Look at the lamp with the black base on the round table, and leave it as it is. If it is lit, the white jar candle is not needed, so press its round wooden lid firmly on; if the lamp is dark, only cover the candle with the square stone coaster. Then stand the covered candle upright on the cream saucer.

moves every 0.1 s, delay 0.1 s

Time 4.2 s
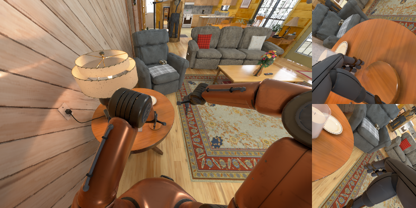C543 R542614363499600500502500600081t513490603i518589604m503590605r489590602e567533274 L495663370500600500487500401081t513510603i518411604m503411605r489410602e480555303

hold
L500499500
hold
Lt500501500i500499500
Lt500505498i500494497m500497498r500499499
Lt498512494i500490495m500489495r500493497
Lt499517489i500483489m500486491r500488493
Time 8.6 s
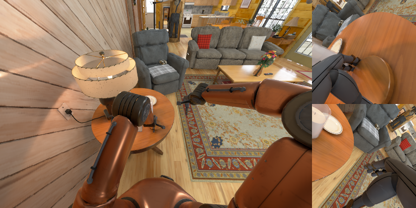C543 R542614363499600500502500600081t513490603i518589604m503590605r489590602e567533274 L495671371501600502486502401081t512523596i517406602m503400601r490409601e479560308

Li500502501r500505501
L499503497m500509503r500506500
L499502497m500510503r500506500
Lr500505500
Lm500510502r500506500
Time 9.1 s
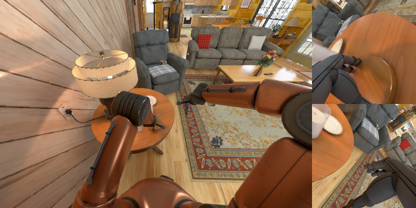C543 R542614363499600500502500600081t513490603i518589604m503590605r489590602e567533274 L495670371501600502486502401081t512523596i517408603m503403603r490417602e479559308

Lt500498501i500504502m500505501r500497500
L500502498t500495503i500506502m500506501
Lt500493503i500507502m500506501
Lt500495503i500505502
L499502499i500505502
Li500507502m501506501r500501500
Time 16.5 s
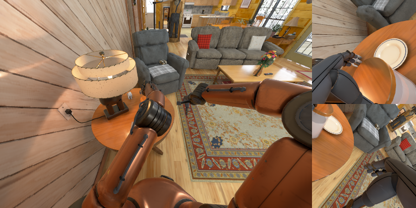C543 R542614363499600500502500600081t513490603i518589604m503590605r489590602e567533274 L479632403499600503544503410081t512530590i517391590m503391592r489391589e495568305

L499486500503499496500
L497481497505498494500
L495481493507497491500
L493487489509496488500
L491495486510496487500
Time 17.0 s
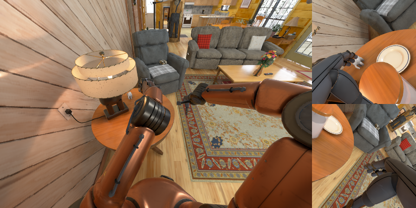C543 R542615363499600500502500600081t513490603i518589604m503590605r489590602e566533274 L478625402508599510546505412081t512530590i517392590m503391592r489391589e493561301

L490499485511496487500
L489501485511496486500
L489502485510495486500
L489502485510495486500
L491502486511496486500
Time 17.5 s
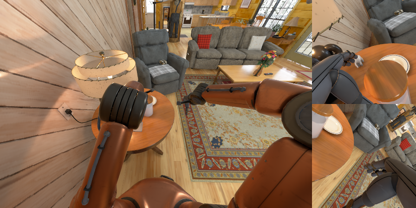C543 R542614363499600500502500600081t513490603i518589604m503590605r489590602e567533274 L473625395532589532556509418081t512530590i517392590m503391592r489391589e470542295

L491502487511496486500
L493503488511496486500
L495506490511496486500
L495509491512496486500
L496512492511496486500
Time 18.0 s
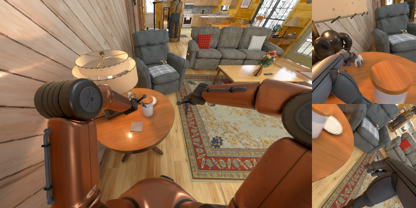C543 R542614363499600500502500600081t513490603i518589604m503590605r489590602e567533274 L469627389549570552565510425081t512530590i517392590m503391592r489391589e445543297

L497515493511496486500
L498518496511496486500
L499522498511496486500
L500524499511496486500
L500525499511496486500
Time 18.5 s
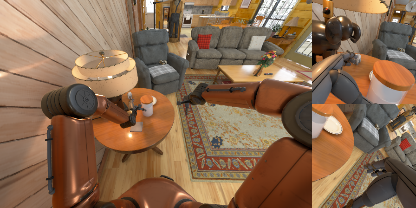C543 R542614363499600500502500600081t513490603i518589604m503590605r489590602e567533274 L468634387558546567572508431081t512530590i517392590m503391592r489391589e439552305

L500525499511496486500
L500525500511496486500
L500523500510496487500
L500518500508496490500
L501512499506497494500
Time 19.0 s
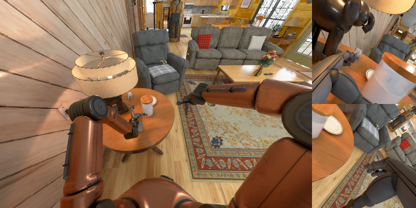C543 R542615363499600500502500600081t513490603i518589604m503590605r489590602e567533274 L469646387561517577578501438081t512530590i517392590m503391592r489391589e437573317

hold
L500501500
hold
hold
L504502504t500498502r500503503
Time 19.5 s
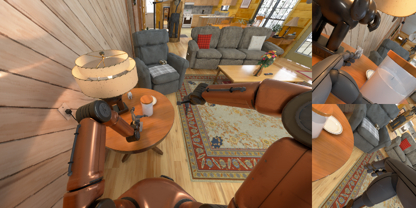C543 R542614363499600500502500600081t513490603i518589604m503590605r489590602e567533274 L469649387560509580580500440081t512530590i517392590m503391592r489391589e437579319

L508505509t500497503i500501501m500501501
L512507514500501499500t500498502i500503503m500504503
L514508517t500498501i500500501m500501501
L513505517t501494504i500503502m500502501
L512503516t500500499i500501500
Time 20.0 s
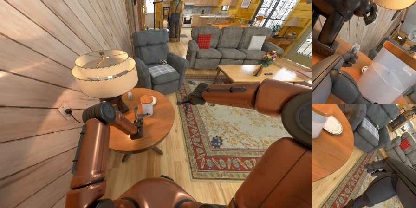C543 R542615363500600500502500600081t513490603i518589604m503590605r489590602e567533274 L474653394561509579579499439081t512527593i517393592m503393594r490394592e440583321

L511501514t500496502i500504502m500502501
L511500513t500502498i500499500m501500500
L510499512t500497502i500502501m500501500
L508499510t500492505i500504503m500503501
L504499506t500490506i500506504
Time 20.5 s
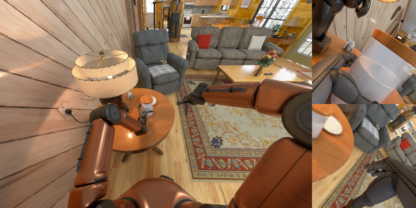C543 R542615363499600500502500600081t513490603i518589604m503590605r489590602e566533274 L480653402561509579579499439081t513523595i517396594m503395594r490394592e445587322

Lt500504498i500499500m500499501
L500500500
Lt500509495m500498500
Lt500500501i500504503m500505504r500505504
L500498500t500496503i500504504
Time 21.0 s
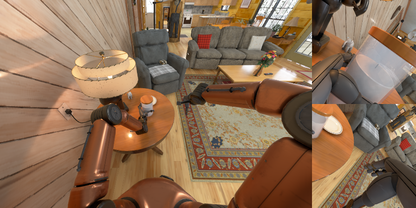C543 R542615363499600500502500600081t513490603i518589604m503590605r489590602e567533274 L481653402561509579579500439081t513526594i517396595m503395596r490394592e445588322

L500496500i500504504m500505504r500506504
L500496499t500497502i500506504m500505504r500506504
L500496499t500498501i500509505m500506503r500506504
L500496500t500498501i500509505m500506503r500505503
L500496500t500498501i501504502m500506503r500506503
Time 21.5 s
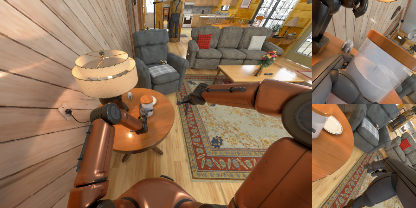C543 R542615363500600500502500600081t513490603i518589604m503590605r489590602e567533274 L480651402560509579580499439081t513520598i517405601m503404602r490404599e445586322

L501495500t500496502i501501500m500505503r500506503
L501495500t500496502m500505503r500505503
L501495499t500496502m500505502r500505502
L501495499t501501500m500505501r500505501
L500495500t501502499m500505500r500505500
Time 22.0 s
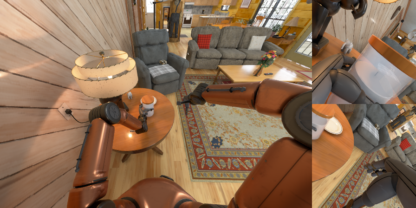C543 R542615363499600500502500600081t513490603i518589604m503590605r489590602e567533274 L481650402561509579579499439081t511516600i516408603m503412605r490412602e445585322

L500494500m500505500r500504500
L500495500m500505500r500504500
L501495500m500505500r500504500
L500496499501500500500t501494502i501504502m500501500
L500495499502500499500t501482506i500512504m500504501
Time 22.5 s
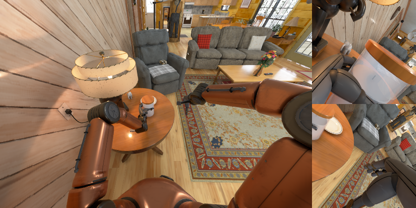C543 R542615363499600500502500600081t513490603i518589604m503590605r489590602e567533274 L481648402561508579579500439081t511518599i517409604m503417605r489417602e444583321

L500495500t502471506i500518504m501508500r500503500
L500494500502500499500t503469505i500519504m501511500r501506501
L499493500502500499500t503469505i500518504m501513500
L499492499502500499500t504471504r501508501
L500490499502500499500
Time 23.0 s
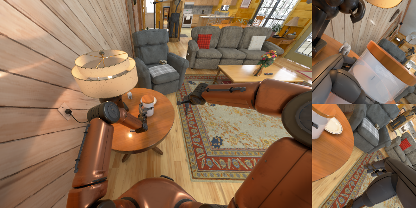C544 R542615363499600500502500600081t513490603i518589604m503590605r489590602e567533274 L480646402561505579579500439081t510514601i517412605m502416605r489416602e444583321

L500489499502500499500t505470504r501507501
L500487500501500499500
L500486500
L501486499
L501488499
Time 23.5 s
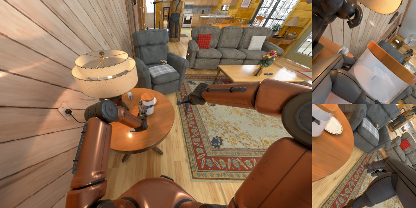C543 R542615363499600500502500600081t513490603i518589604m503590605r489590602e567533274 L481640402561503579579500439081t511513602i518412605m502416606r489416602e443579320

L500491499t503472504i498519504m502514500
hold
hold
hold
Lt501472503i498520504m503515499
hold
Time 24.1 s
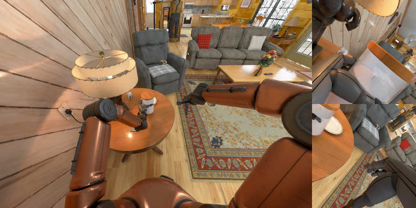C544 R542615363499600500502500600081t513490603i518589604m503590605r489590602e567533274 L481639402561503579579500439081t512513602i517411604m502415606r488416602e443578319

L500497499
Lt500474503i499521504r502509501
hold
L500497500
Lt500476503m503517500
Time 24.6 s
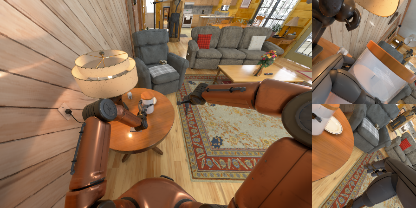C543 R542615363499600500502500600081t513490603i518589604m503590605r489590602e567533274 L481639402561503579579500439081t512512602i516411604m502414605r488415602e443578319

L500497500
L499498506
L499498515
L498498525501500500500
L498498533t499477503r502510502
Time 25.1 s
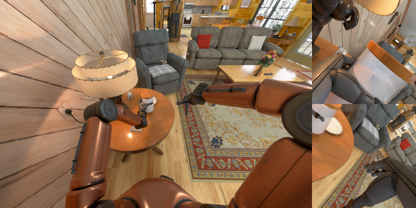C543 R542615363499600500502500600081t513490603i518589604m503590605r489590602e567533274 L480639407561503579579500439081t512512602i517411604m502414605r489415602e443579320

L497498537
L497499537
L498498537501500500500
L498498537
L498500535
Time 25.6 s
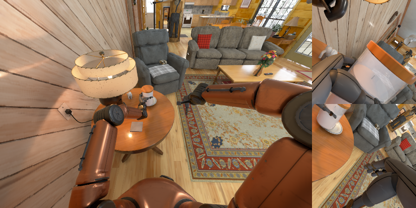C544 R542615363500600500502500600081t513490603i518589604m503590605r489590602e567533274 L479639427561502579579501439081t510512602i517411604m502414605r489414602e447590323

L497503532501499499500
L498506520t501478503m502518500
L499508508
L500505501
hold
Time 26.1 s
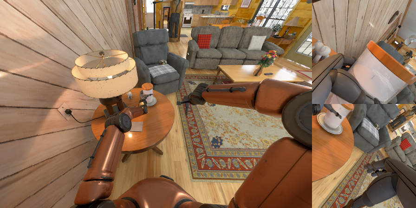C544 R542615363500600500502500600081t513490603i518589604m503590605r489590602e567533274 L478643438561501580580501439081t510512602i517411604m502414605r489414602e453605324

hold
Lt501479503i498521504
hold
L500499499
L501501499
L502502499
L502503500
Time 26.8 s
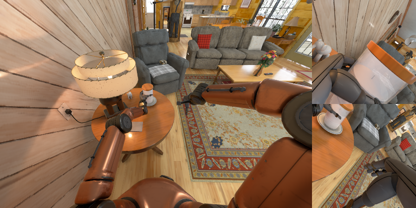C544 R542615363499600500502500600081t513490603i518589604m503590605r489590602e567533274 L479644438560501580580501440081t511512602i516411604m502414605r489414603e453607324

L501503500
L500503499
L500503499
L500504499
L500497499
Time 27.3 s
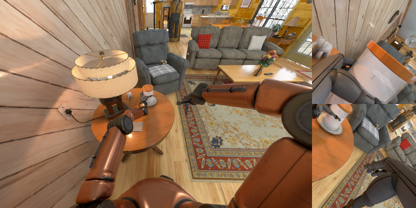C543 R542615363499600500502500600081t513490603i518589604m503590605r489590602e567533274 L479646439560500580580501440081t512512602i516411604m502414605r489415603e455610324

hold
hold
hold
hold
hold
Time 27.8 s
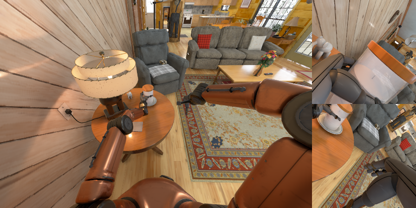C544 R542615363499600500502500600081t513490603i518589604m503590605r489590602e567533274 L479646438560501580580501440081t512512602i515412604m502414606r489415603e454609324

L500499500t499488502i500513503m502512500r501507501
Lt500497501i500503501m500503500r500501500
Lt500502500i500499499m500498500r500498500
L500498499t500503499i500497498m500497500r500497500
Lt501504498i500494496m501494498r500493498
Lt502511494i501480486m501481488r501484491
